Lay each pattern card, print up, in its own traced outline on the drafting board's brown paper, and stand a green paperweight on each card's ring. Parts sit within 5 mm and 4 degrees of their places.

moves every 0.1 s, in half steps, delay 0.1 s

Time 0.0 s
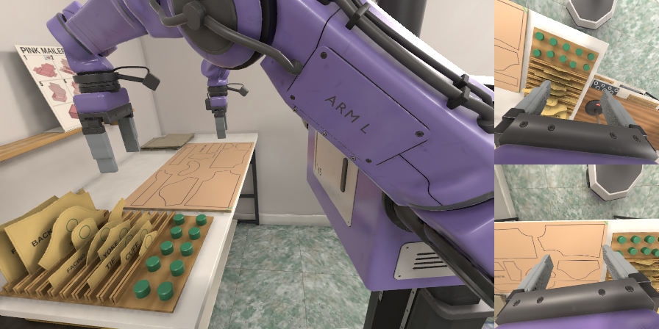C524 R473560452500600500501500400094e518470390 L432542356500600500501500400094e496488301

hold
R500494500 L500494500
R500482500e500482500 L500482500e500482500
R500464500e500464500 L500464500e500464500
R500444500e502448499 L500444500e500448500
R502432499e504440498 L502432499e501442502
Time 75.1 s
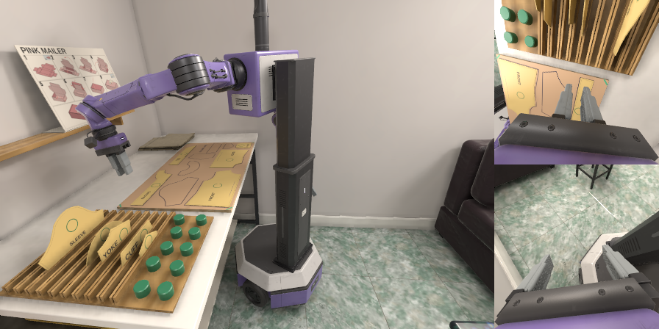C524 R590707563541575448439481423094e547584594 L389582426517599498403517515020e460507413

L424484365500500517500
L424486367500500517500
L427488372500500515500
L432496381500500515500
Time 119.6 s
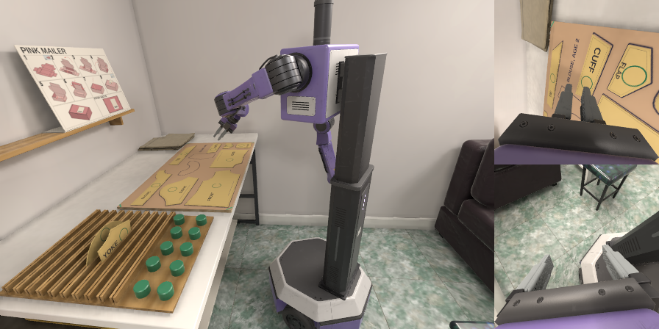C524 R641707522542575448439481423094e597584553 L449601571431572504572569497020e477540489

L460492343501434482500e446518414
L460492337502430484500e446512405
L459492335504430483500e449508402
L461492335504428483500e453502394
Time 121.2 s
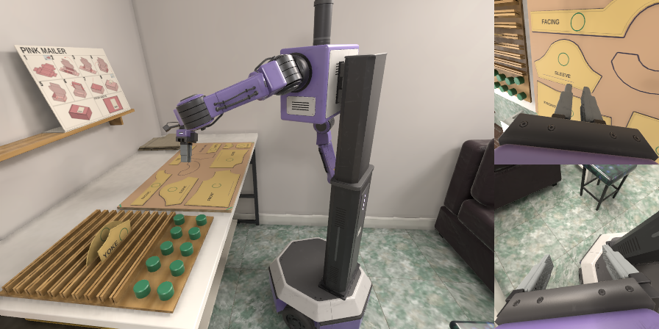C524 R640707522542575448439481423094e597584552 L427596476492592462517539591020e458533422

L461490350517430500500e543452392
L461490350516430502500
L461488350517430504500
L459488351517430504500
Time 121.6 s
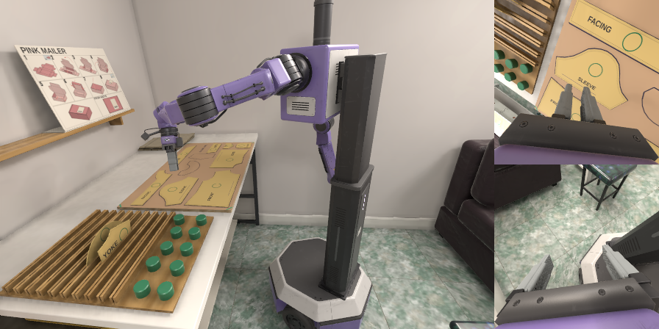C524 R640707522542575449439481423094e597584553 L421595454505595470483530594020e464526405

L459488351516430507500
L457488351516430508500
L455488352515432509500
L454488350513432512500
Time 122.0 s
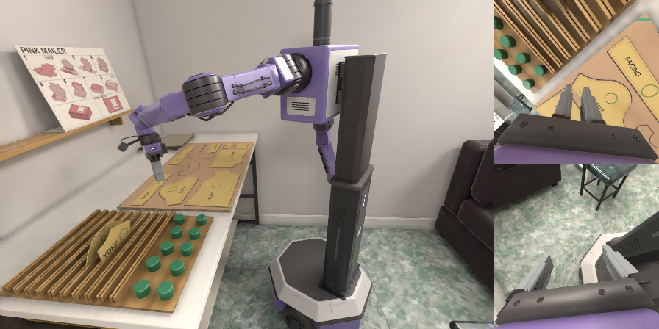C524 R640707522542575449439481423094e597584553 L414593431511598482449521583020e472518393

L454490350512432513500
L454490350512430513500
L452490351510430515500
L453490353509432516500
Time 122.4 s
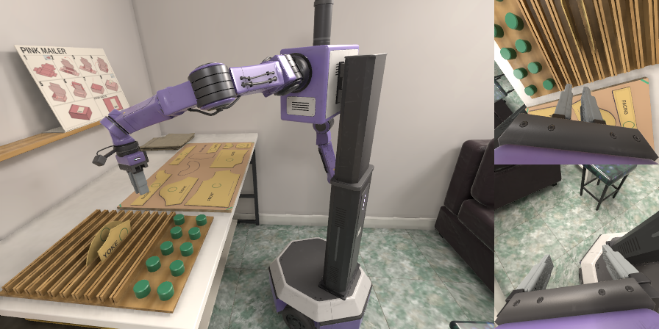C524 R640707522542575449439481423094e597584553 L407592409510599493421512561020e477513387

L454494355507434517500
L458500364504440516500
L462510379503446514500
L470520411502460510500
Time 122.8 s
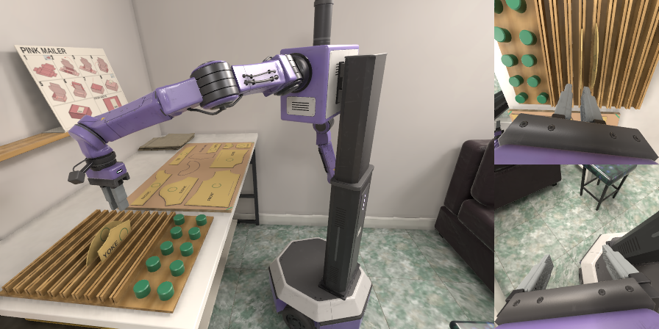C524 R640707522542575449439481423094e597584553 L400591387503600499405504530020e479512386

L481526443500474506500
L491522471
L495514489499494503500
hold
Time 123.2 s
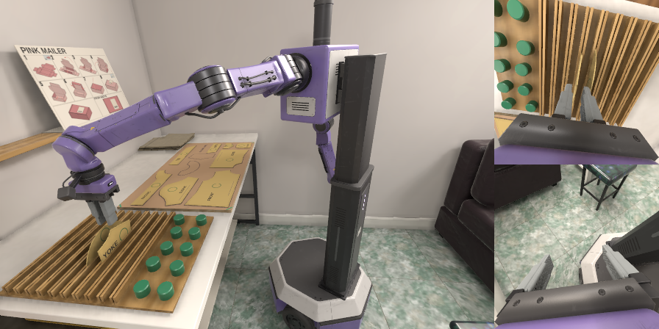C524 R640707522542575449439481423094e597584553 L397594378500600500401500516020e477515388

hold
hold
L500524500
L500546500
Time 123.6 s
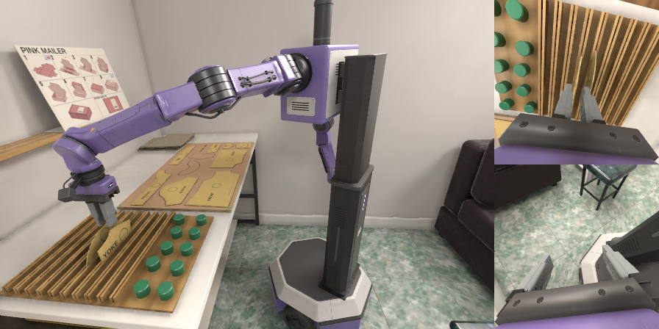C524 R640707522542575449439481423094e597584553 L397595378500600500401500516020e477515388

L501562502
L501562502
L500544500
hold
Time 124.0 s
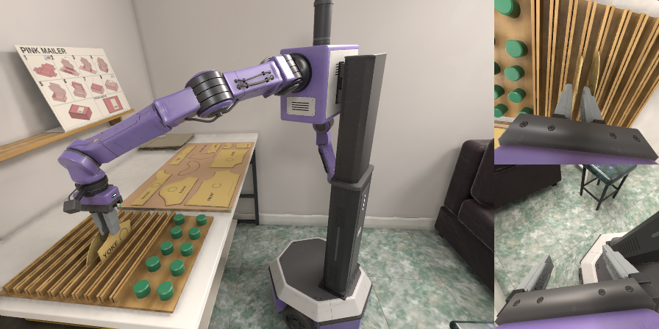C524 R640707522542575449439481423094e597584553 L397603378500600500401500516020e475517390

hold
L501502502500500500480
hold
hold
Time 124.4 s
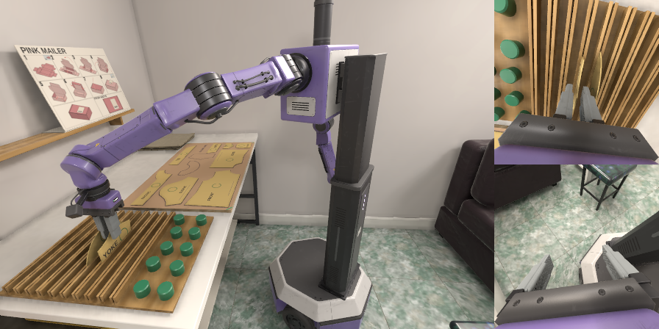C524 R640707522542575449439481423094e597584553 L397605377500600500401500516003e474519391

hold
L500498500
L500484500
L501464502
L503442512499496498500
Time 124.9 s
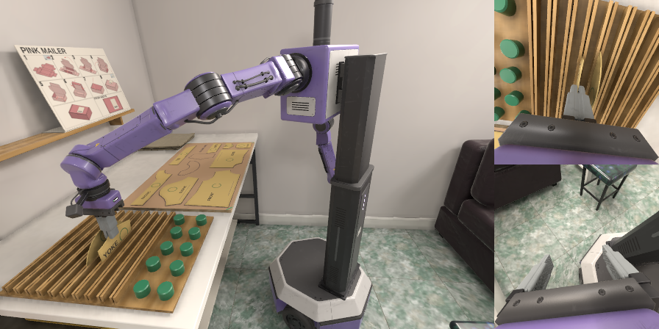C524 R640707522542575449439481423094e597584553 L397605378500600500401500516002e474518391

L509430527498492496500
L516436560499484492500
L524450592499476487500
L530472622500468483500
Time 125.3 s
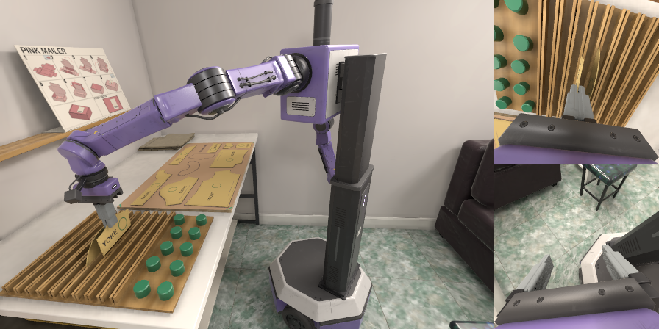C524 R640707522542575449439481423094e597584553 L398596381501600500401501512002e477515388

L532488638501462480500
L535500650502460478500
L536504654502458478500
L537506655504458479500
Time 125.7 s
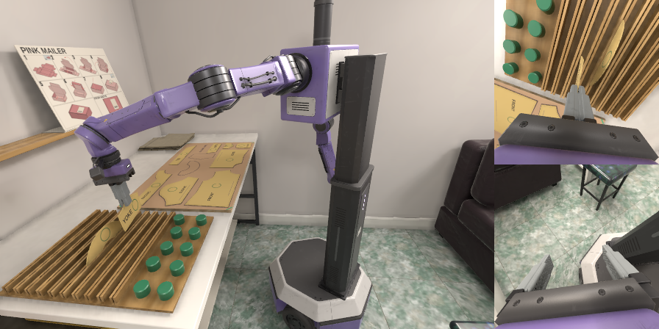C524 R640707522542575449439481423094e597584553 L402593400510600501401510495002e477514388

L537506655504458479500
L536506658506458478500
L536506658506458478500
L536506658509458479500
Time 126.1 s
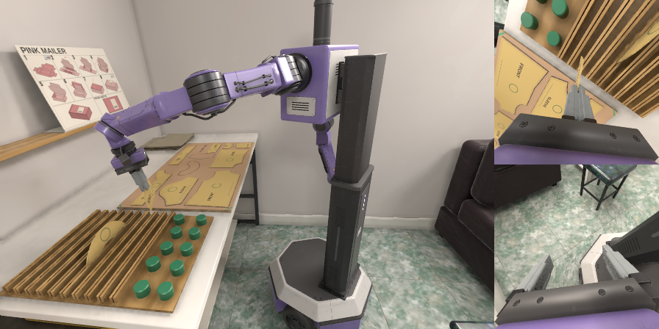C524 R640707522542575449439481423094e597584553 L408593423520598506406521473002e473517392

L535504656510458481500e469526541
L535504656510458481500
L535504656511458480500
L534504659512458482500
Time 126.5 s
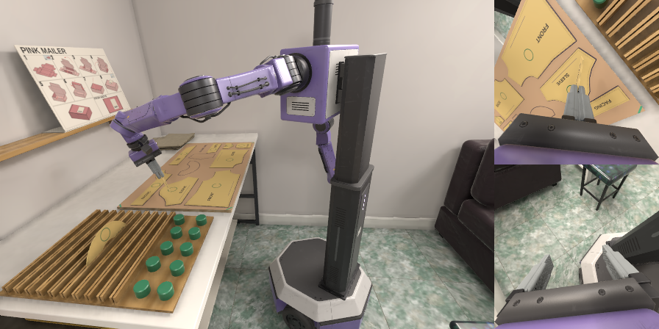C524 R640707522542575449439481423094e597584553 L413594447528595515416531455002e468520398

L534504659515458483500
L532504660515458483500
L532504658516458485500e478526546
L532504658516460485500e480530547
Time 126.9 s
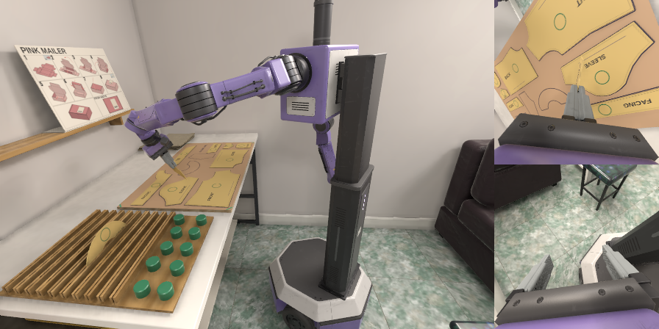C524 R640707522542575449439481423094e597584553 L418595471532591528432542440002e464523405

L530504658516458487500
L530504658519458488500
L530504658519458488500
L528502659520458490500
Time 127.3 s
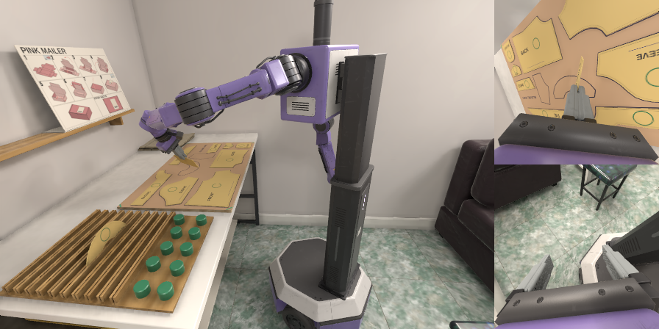C524 R640707522542575449439481423094e597584553 L423596495531586541449552431002e461528412

L527502657520458492500e488532555
L526504655519458492500
L524506650519460494500
L523512642519462494500
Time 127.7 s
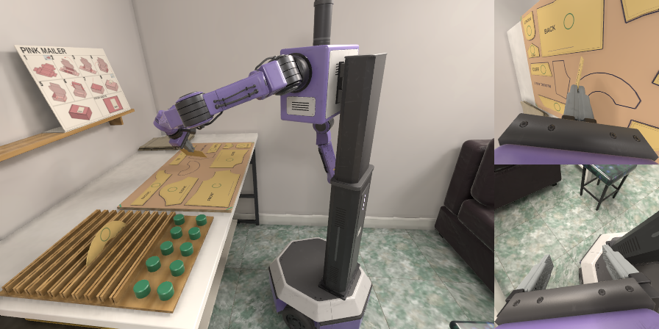C524 R640707522542575449439481423094e597584553 L427596519525580555468561427002e458532421

L520520630518464497500
L517534612516470498500
L513544590513476499500e505536554
L507550560509484501500
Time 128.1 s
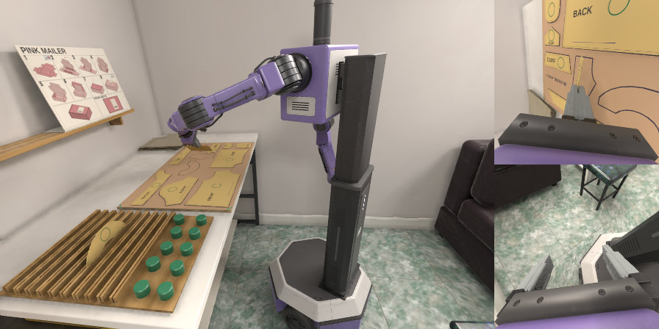C524 R640707522542575448439481423094e597584553 L431599539516573566484568428002e457536430

L503546533
L501534513
hold
L499508498501498502500
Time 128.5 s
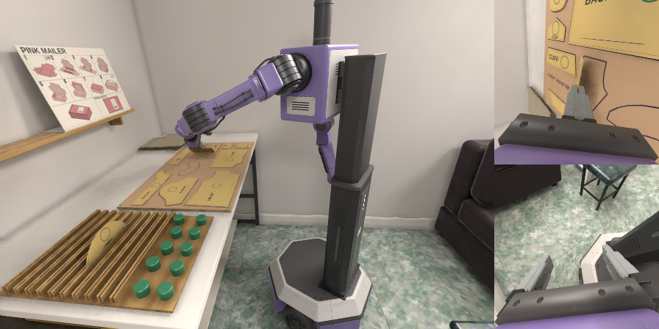C524 R640707522542575448439481423094e597584553 L432606547512571569489571430002e458540436

hold
hold
hold
L500506500
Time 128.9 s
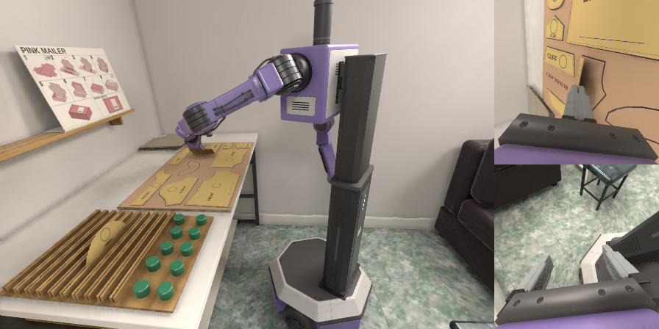C524 R640707522542575448439481423094e597584552 L432607547511571570489571430002e458541436

L498510501500500500533
hold
L500506500
hold
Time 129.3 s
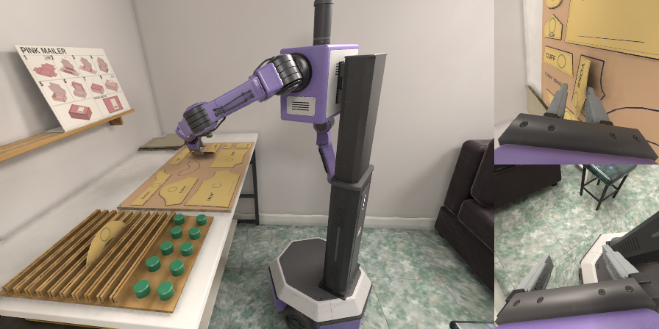C524 R640707522542575448439481423094e597584553 L432608547511571570489571430035e458541437

L501502497
L499508492
L498514484
L496518480
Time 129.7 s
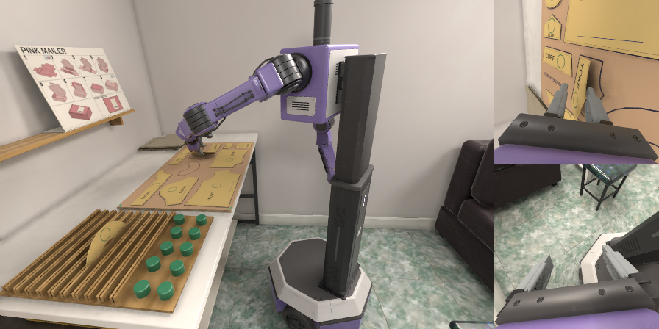C524 R640707522542575448439481423094e597584553 L432609547511571570489571430035e459541436

L495520478
L496518480
L496516480
L496510480
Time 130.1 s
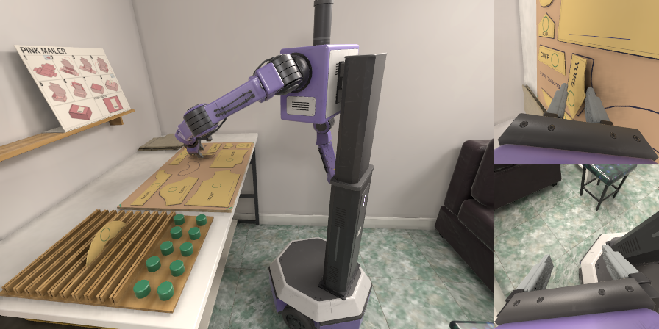C524 R640707522542575449439481423094e597584553 L431612543511571570489571430035e459542435

L497502476
L498486473
L496468474e498486468
L498450479e496480469
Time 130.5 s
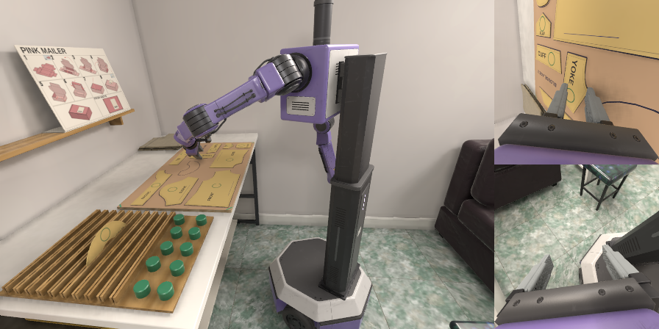C524 R640707522542575448439481423094e597584553 L430612540511571570489571430035e459542432

L499440487
L500444494
L498458496
L499474498
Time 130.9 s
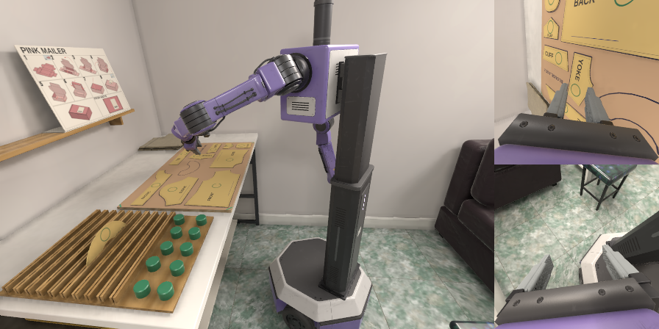C524 R640707522542575449439481423094e597584553 L430603538511571570489571430035e459539427

hold
L500494500
hold
hold
L494498481497494499486
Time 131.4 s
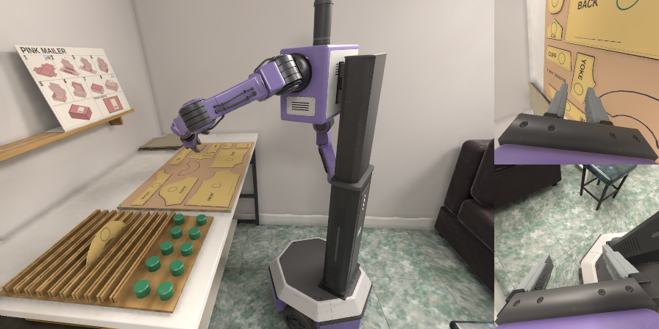C524 R640707522542575448439481423094e597584553 L430601537511571570489571430035e458537427

L486498456494486500500
L475496417487476501500
L465492387484468502500e516458416
L460490363481462501500e524452404
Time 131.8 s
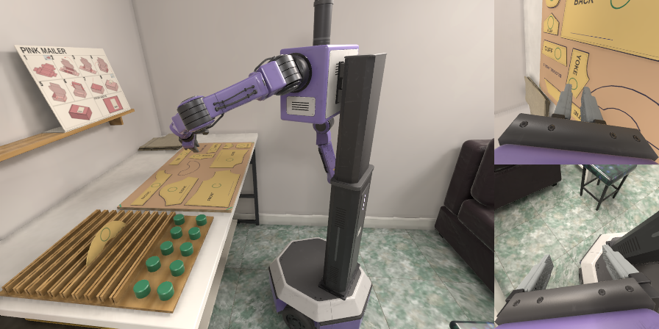C524 R640707522542575448439481423094e597584553 L428601531506573568494568427021e458535423

L457490351480458499500e530450404
L456492345478456498500e536450408
L456490343477454496500e539452415
L456490343476454495500
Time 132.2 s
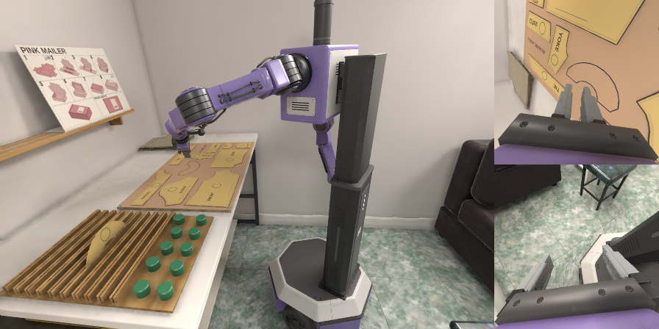C524 R640707522542575449439481423094e597584553 L421599508492580559511560421021e462527408

L455490341478454494500
L455490341479456491500
L457490341479456491500
L459488340478456489500
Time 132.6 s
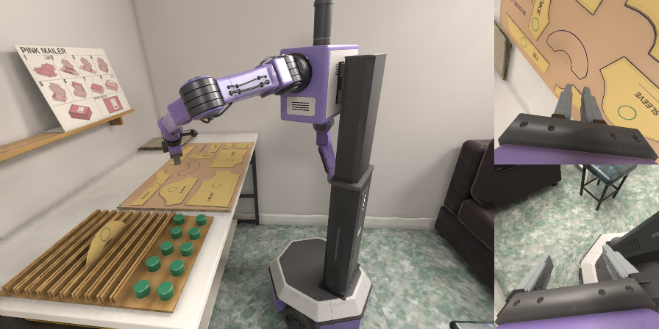C524 R640707522542575448439481423094e597584553 L414598485482586547532550420021e469520396

L459488340478454489500
L459488340480454487500
L459490342481454486500
L461490341481454486500
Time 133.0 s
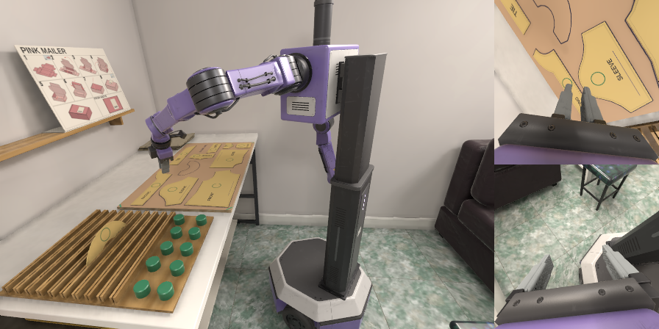C524 R641707522542575448439481423094e597584553 L408596460477592532553539425021e476515389

L461488341483454485500
L463488340482454483500
L464488342484454483500
L464488342486456482500
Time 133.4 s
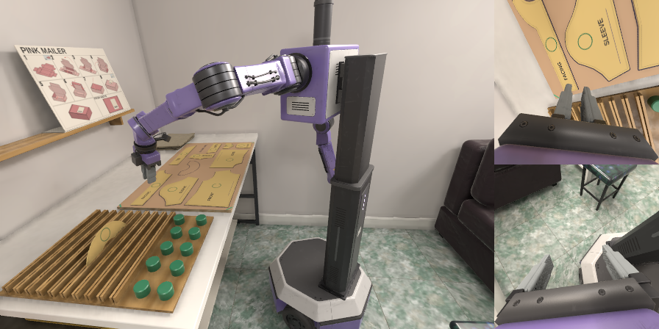C524 R640707522542575448439481423094e597584553 L402594436479596519572528437021e480513385

L465488344486456482500
L465488344488456481500
L465488346490454480500
L467490349490456480500
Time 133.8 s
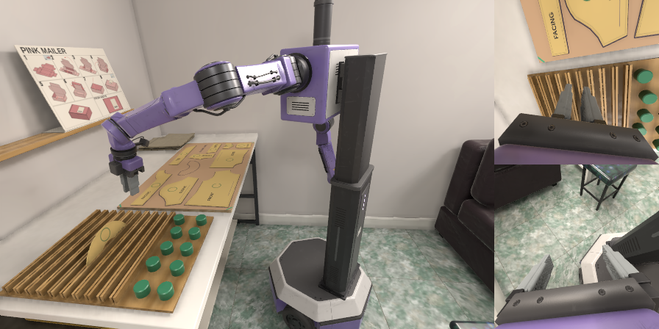C524 R640707522542575448439481423094e597584553 L397593413485599508587517454021e481513384

L469492355492458480500
L470500363492460481500
L473508379493464483500
L481518411495474487500
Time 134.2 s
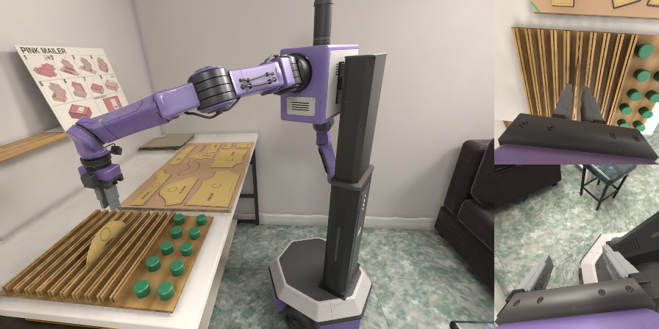C524 R640707522542575448439481423094e597584553 L392592391495600502597505475021e477515388

L488524444497484493500
L495520472497492497500
hold
hold
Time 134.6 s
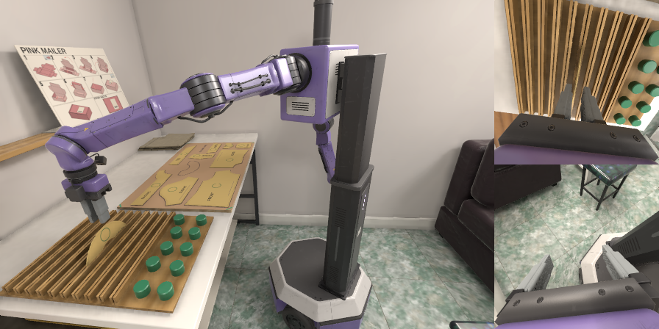C524 R640707522542575448439481423094e597584553 L390595381499600501599501484021e470518394

L500502500
L498502501500500500500
hold
hold
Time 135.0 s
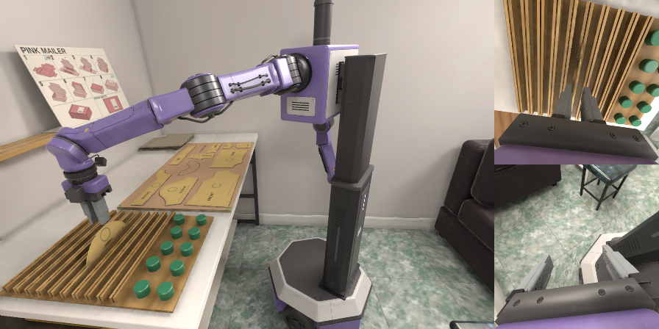C524 R640707522542575449439481423094e597584553 L390595381499600500599501484021e470519395

hold
L500522500
L500546500
L500562500
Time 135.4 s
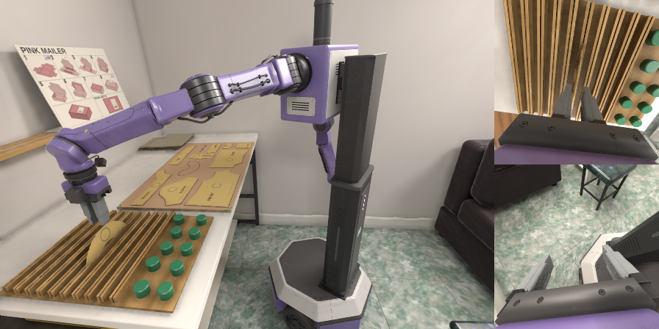C524 R641707522542575449439481423094e597584553 L390596381499600500599501484021e470519395

L500562500
L500544500
L500524500500500500480
hold
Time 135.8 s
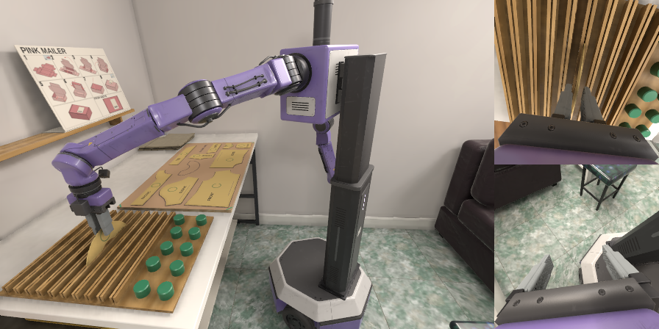C524 R640707522542575449439481423094e597584553 L390605381500600500599500484021e467523399

hold
hold
L500498500
L500484500
L501464502
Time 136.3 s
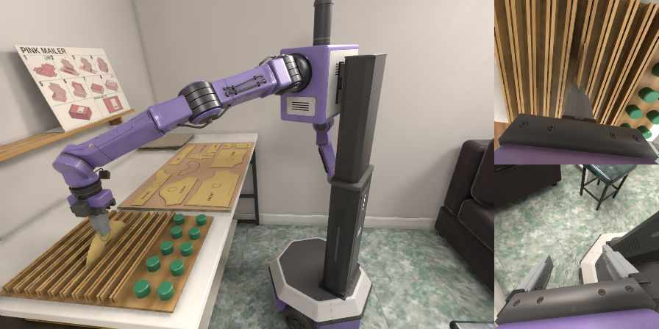C524 R640707522542575449439481423094e597584553 L389606381500600500599500484001e467523400

L505442511499508498500
L511428526498518496500
L520434554496538491500
L529450581497556486500
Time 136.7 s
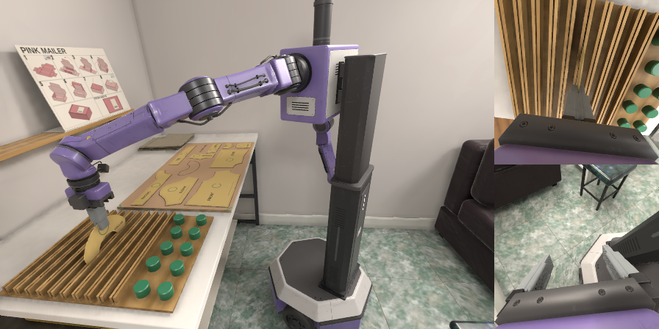C524 R640707522542575449439481423094e597584553 L390599382500600500598500481001e469520396

L536472604493572483500
L538490614490582480500
L540500620488586481500
L541504622486588482500
